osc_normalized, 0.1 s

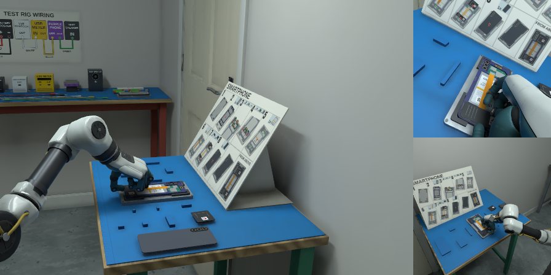R 444 -328 16, 18 15 -97, 63 -77 0, 20, tips 17 23 106, 17 71 108, 6 44 72, -10 41 63, -22 40 57. Base. Camera -438 -890 480, 89 35 -28, 38 -92 4

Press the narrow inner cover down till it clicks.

[0.001, 0.002, 0.008, 0.000, 0.000, 0.000, 0.59, 0.000, 0.000, 0.000, 0.000, 0.000, 0.000, 0.000, 0.000, 0.000, 0.000, 0.000, 0.007, 0.000, 0.000, 0.000, 0.000, 0.000, 0.000]
